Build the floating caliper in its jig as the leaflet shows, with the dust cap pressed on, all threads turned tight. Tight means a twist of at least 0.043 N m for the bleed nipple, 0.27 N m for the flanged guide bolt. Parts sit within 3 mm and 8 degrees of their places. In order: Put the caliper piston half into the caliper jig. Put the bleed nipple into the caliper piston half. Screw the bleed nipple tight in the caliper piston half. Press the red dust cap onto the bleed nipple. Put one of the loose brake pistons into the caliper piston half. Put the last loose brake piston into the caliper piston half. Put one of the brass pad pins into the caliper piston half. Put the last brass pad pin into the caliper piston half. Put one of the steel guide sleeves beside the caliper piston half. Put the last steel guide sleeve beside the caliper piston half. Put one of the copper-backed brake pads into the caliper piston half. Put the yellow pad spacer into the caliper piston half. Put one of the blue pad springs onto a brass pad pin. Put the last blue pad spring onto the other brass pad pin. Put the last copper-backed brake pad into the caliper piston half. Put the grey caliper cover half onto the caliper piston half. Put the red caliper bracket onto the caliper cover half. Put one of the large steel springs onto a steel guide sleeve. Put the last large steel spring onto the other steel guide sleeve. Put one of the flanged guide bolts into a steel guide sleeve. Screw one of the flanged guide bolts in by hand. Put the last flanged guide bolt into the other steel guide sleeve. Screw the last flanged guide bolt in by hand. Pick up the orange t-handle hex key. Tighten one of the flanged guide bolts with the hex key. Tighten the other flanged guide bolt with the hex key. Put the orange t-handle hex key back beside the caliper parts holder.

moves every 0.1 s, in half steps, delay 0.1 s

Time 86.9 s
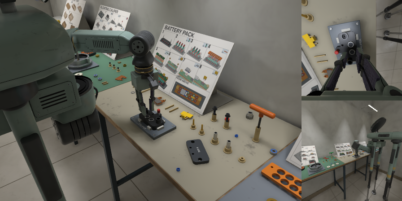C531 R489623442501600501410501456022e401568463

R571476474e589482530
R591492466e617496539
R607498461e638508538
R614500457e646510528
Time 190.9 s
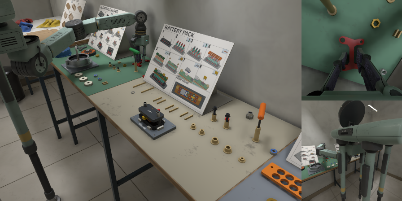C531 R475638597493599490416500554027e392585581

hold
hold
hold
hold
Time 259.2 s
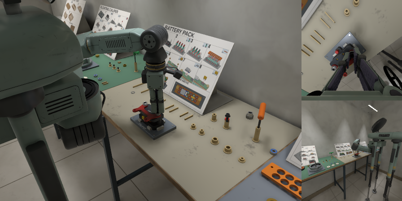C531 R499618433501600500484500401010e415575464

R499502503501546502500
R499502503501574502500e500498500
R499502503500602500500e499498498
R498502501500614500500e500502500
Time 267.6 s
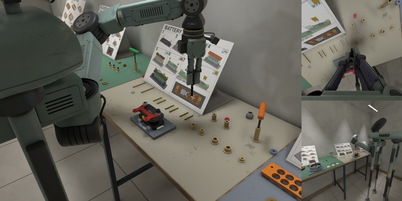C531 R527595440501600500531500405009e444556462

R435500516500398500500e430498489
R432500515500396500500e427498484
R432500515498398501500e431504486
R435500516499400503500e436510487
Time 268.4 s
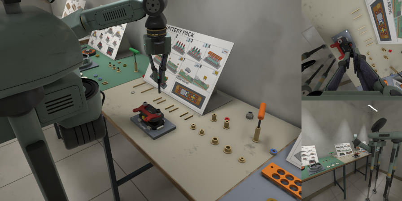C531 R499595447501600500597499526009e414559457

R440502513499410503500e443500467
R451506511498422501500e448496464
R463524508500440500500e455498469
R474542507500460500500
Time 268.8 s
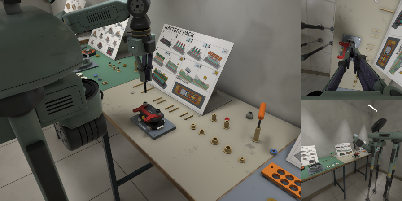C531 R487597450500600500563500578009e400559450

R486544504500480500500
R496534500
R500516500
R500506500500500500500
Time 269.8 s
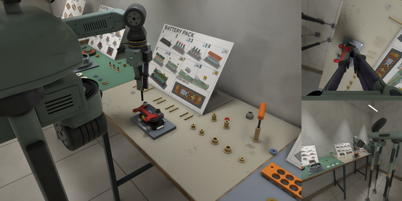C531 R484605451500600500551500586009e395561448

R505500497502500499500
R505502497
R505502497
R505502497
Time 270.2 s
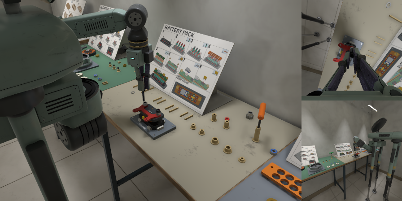C531 R485605450501600501552499586009e396561448

R503504498
R502506499
R502510499
R500510500
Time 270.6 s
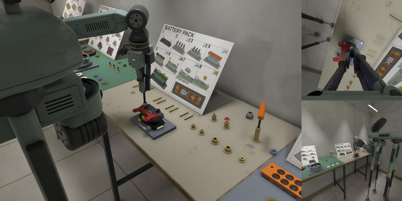C531 R486606449501600501551499586009e397561448

R500512500
R500512500
R500512500
R500510500
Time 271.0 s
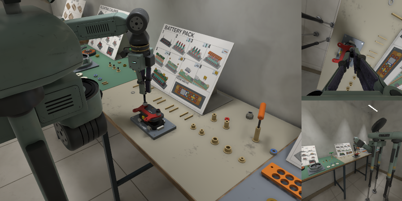C531 R486609449501600501551499586009e396561448

R500510500
R500510500
R500510500
R500510500
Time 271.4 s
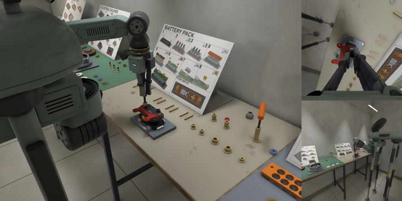C531 R486611449501600501552499586009e396562449

R500512500
R500512500
R500510500
R500510500
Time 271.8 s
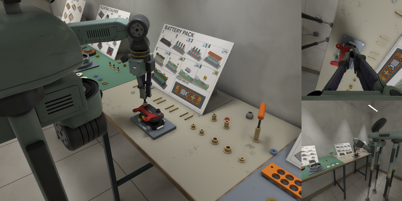C531 R486614449501600501551499586009e396563449

R499512498
R500510500
R500510500
R500510500
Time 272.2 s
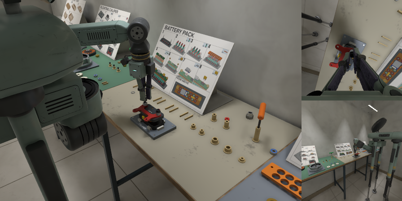C531 R486616449501600501551499586009e396564449

R500510500
R500506500
hold
hold
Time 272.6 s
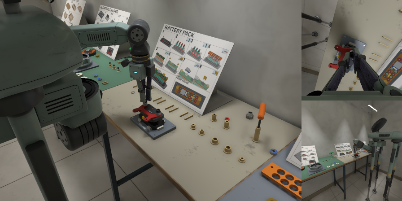C531 R486617449501600501551499586009e396564449

R500504500500548500500e501536518
R500504500500596500500
R500504500500616500500e506552525
R500504500500622500500e504532514
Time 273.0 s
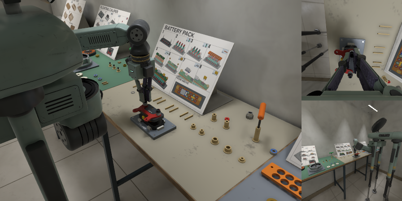C531 R486617449501600500584499555009e396570452

R500504500500618500500e499508503
R500504500500620500500e498494497
R500504500500620500500e500500500
R500504500500620500500e500500500
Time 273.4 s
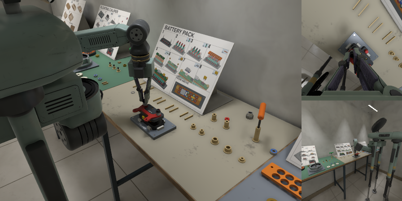C531 R486617450501600500596499471009e397573454

R500504500500620500500e504504502
R500504500500614500500e502506503
R500504500498586501500e503508505
R500504500498560501500e502494499
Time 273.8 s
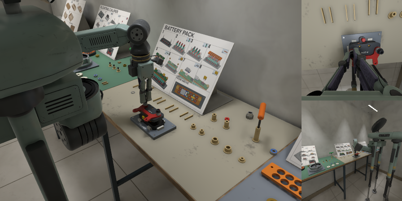C531 R486617450500600499543499410009e397574454

R500504500500544500500e499488494
R500504500500540500500
R500504500500540500500
R500504500500546500500e500498500
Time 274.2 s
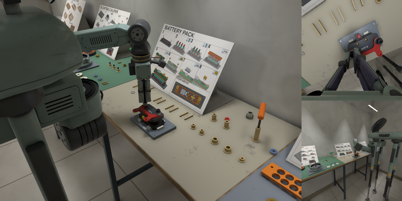C531 R486617450500600499512499401009e397573454

R500504500500574500500e503492498
R500504500500602500500e502494499
R500504500500616500500e504502502
R500504500501618502500e505504504
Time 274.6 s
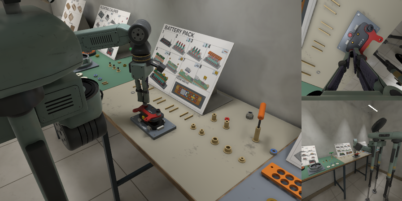C531 R486617450499600499454499411009e398573454

R500504500501618502500e503498501
R500504500500612500500e502506503
R500504500500588500500e500500500
R500504500500560500500e500492496
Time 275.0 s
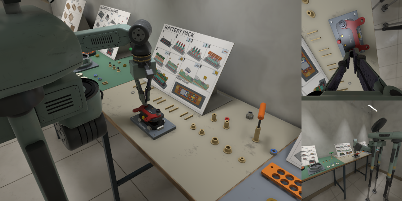C531 R487617450499600500403499474009e398573455

R500504500500544500500
R500504500500540500500
R500504500500540500500e500502500
R500504500500546500500e496486493
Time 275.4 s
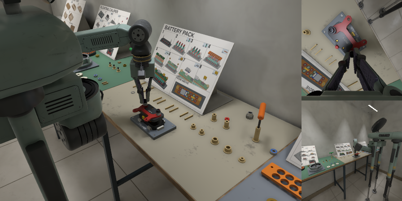C531 R487617449499600500400499506009e399574455

R500504500500572500500e500502500
R500504500500600500500e499510503
R500504500500616500500e496500498
R500504500500614500500e498506501
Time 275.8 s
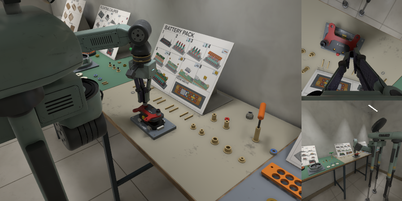C531 R486617449500600501421499561009e398573455

R500504500500590500500
R500504500500558500500
R500504500500544500500
R500504500500540500500
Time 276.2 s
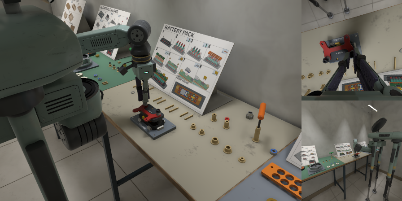C531 R486618449500600501467499594009e399576456

R500504500500540500500
R500504500500538500500e503516505
R500504500500524500500
hold
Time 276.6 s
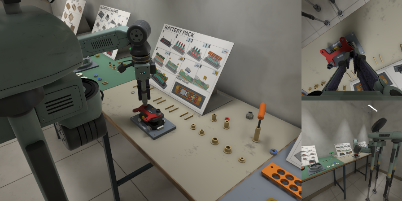C531 R486618449500600501493499600009e400581458

hold
R500500500
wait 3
R500500500500500500510
hold
hold
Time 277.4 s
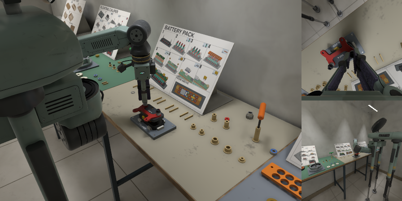C531 R486618449500600501495499600009e400581458

hold
R500500500500498500500
R500502500500462500500
R500504500500414500500
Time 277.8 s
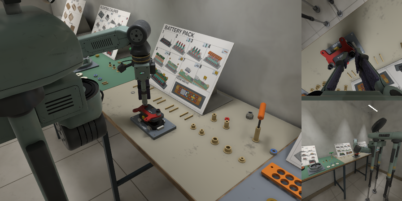C531 R486618449500600501494499600019e399581458

R500504500500386500500e486440473
R501500502499378498500
R501498502499380498500
R501500502499380498500e494460478
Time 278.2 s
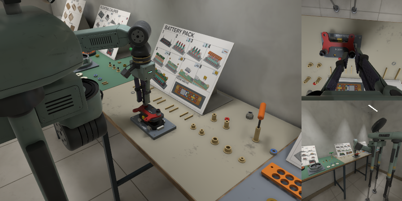C531 R486618449500600501428499570019e397570453

R500500500499380498500e496476486
R498500501500380500500e497492495
R498500501500380500500e501504502
R501500502500382500500e499504503
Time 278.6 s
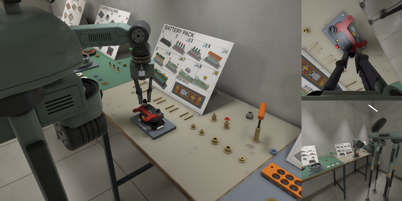C531 R486618449500600500401500488019e396564450

R501498502499378498500e499498498
R500498500500378500500e498502501
R498500501500380500500e498504501
R500500500500378500500e498496497
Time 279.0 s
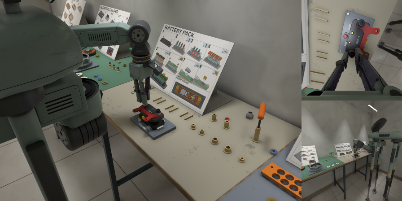C531 R486618450500600500446500416019e396564450

R500500500500380500500e499498498
R499500498500380500500e498504501
R500500500500378500500e500500500
R498500501500380500500e498496497
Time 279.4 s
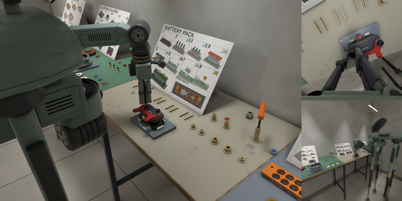C531 R486618450500600500532500405019e396564450

R499500498500380500500e500502500
R499500498500382500500e500500500
R500498500500382500500e500494496
R500498500500380500500e499498498
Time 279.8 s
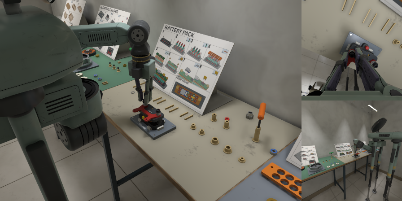C531 R486618449500600500594500465019e396564449

R499500498500380500500e501504502
R499500498500380500500e501494497
R502500499500378500500e502496499
R502500499500384500481e501488495
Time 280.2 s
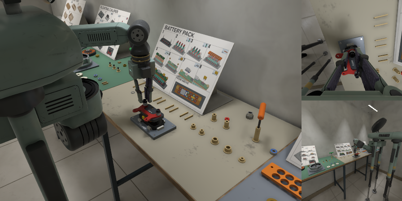C531 R486618449500600500586500550019e396563449

R500500500500418500500e500492496
R500500500500468500500
R500500500500494500500
hold
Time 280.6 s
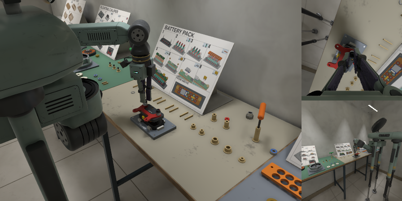C531 R486617449500600500544500590011e396562448

hold
R500500500500504500500
R500500500500540500500
R500500500500586500500
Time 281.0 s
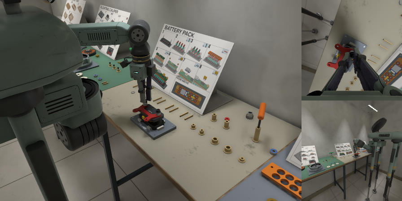C531 R486618449500600500545500589010e396562448

R500500500500612500500e509566534
R500500500500622500500e507546524
R501500502500620500500e507528515
R500500500500618500500e503510505
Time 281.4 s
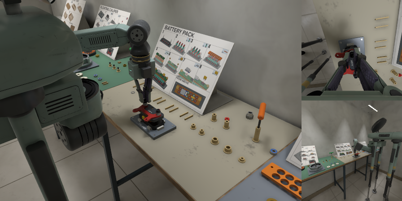C531 R486618449500600500594500535010e397572454

R500500500500622500500e499498498
R500500500500620500500e500502500
R500500500500620500500e504498500
R501500502500620500500e501492497
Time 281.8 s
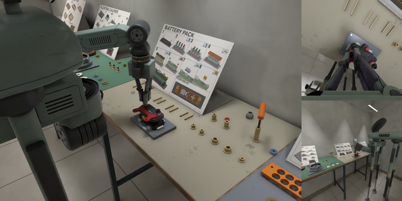C531 R486618450500600500586500450010e397574454

R500500500500622500500e502496499
R500500500500620500500e503500501
R500500500500622500500e504504502
R500500500501618502500e505504504
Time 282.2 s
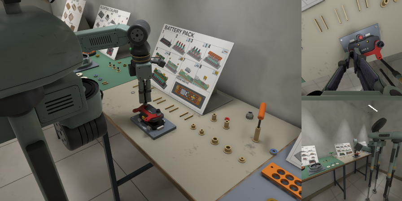C531 R486618450500600500515500401010e397573454

R500500500500620500500e503500501
R500500500500620500500e500490496
R500500500500618500500e502496499
R500500500500616500500e503500501
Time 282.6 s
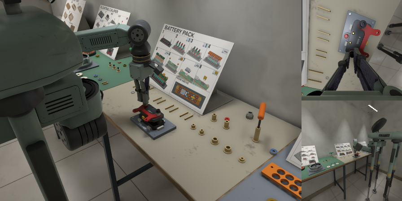C531 R486618450500600500433500426010e398573454

R500500500500594500500
R500500500500564500500e501512506
R500500500500544500500e498492497
R500500500500538500500e498484492
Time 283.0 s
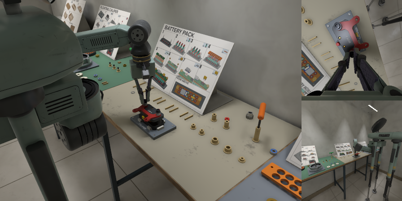C531 R486618449500600500401500485010e398575455

R500500500500538500500
R500500500500542500500e503510505
R500500500500566500500e500498500
R500500500500596500500e497488495
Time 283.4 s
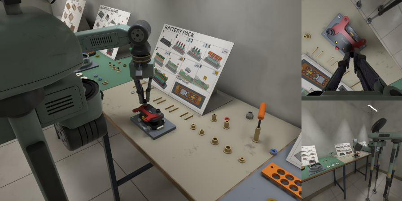C531 R486618449500600500401500515010e398574455

R500500500500616500500e501504502
R500500500500620500500e499506503
R500500500500622500500e503520510
R500500500500618500500
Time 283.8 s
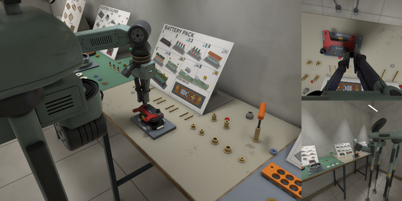C531 R486618449500600500441500580010e398574455

R500500500500580500500
hold
R500500500500506500500
hold
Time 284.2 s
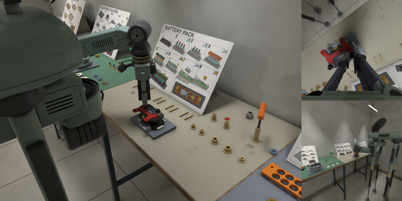C531 R486618449500600500495500600010e400581458

R500500500500500500510
R500500500500500500509
hold
hold
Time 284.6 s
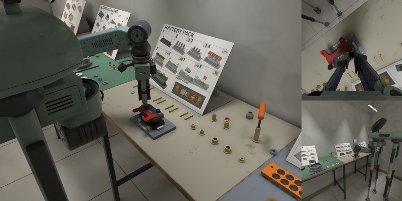C531 R486618449500600500495500600016e400581458

R500500500500496500500
R500500500500460500500e490472487
R500500500500414500500
R500500500500388500500
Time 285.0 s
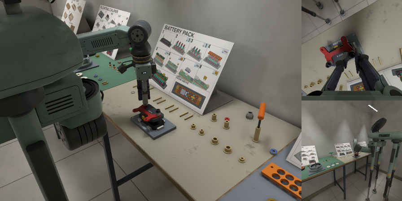C531 R486618449499600500475500597019e399578457

R500500500500380500500e488436468
R501500502500380500500
R501498502502380499500e493466481
R500500500502380499500e496490493
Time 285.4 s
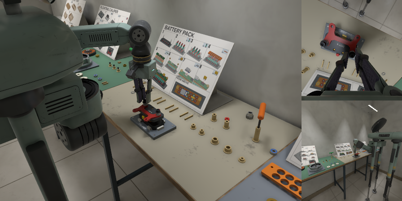C531 R486618449499600500409499542019e397565451

R500500500499382498500e498496497
R500500500499380498500e499500498
R498500501500378500500e499506503
R498500501500378500500e499500498
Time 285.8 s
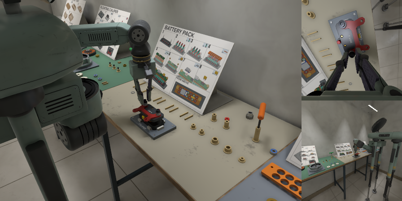C531 R486618449500600500410500456019e396563449

R501500502500382500500e501496497
R500500500500380500500e500502500
R500500500500378500500e498502501
R498500501500380500500e498502501
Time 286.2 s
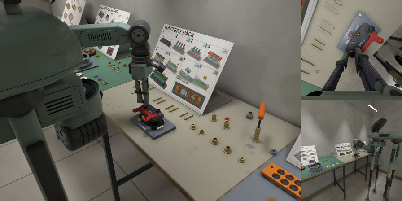C531 R486618450500600500476500403019e396564449

R498500501500378500500e498504501
R499500498500382500500e499508503
R499500498500378500500e500502500
R500500500500380500500e501494497
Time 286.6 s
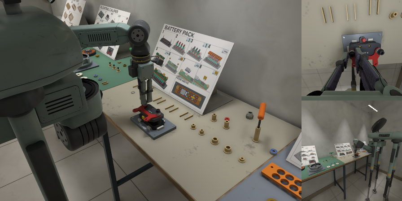C531 R486618450500600500561500421019e396564450

R500500500500380500500e500500500
R499500498500378500500e501504502
R499500498500378500500e501496497
R500500500500378500500e502496499
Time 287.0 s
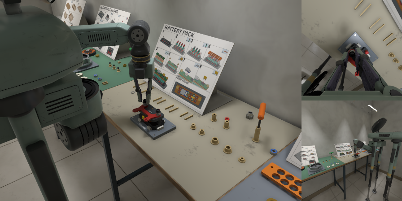C531 R486618449500600500600500498019e396564449

R500500500500382500500e501502502
R502500499500378500500e501488495
R502500499500382500481e500486493
R499500498500422500500e500500500
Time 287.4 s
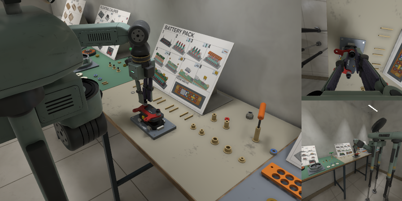C531 R486618449500600500565500576019e396563449

R500500500500466500500
hold
hold
hold
